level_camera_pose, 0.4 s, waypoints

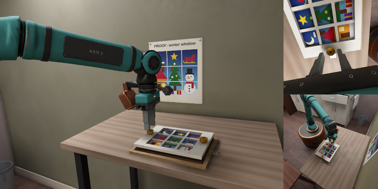R 14 257 703, 0 100 0, -45 0 -90, 36. Camera 326, -1 20 98, 100 6 0
R504564426500600500455500410036

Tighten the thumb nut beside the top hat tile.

R505563425500600500461500408036
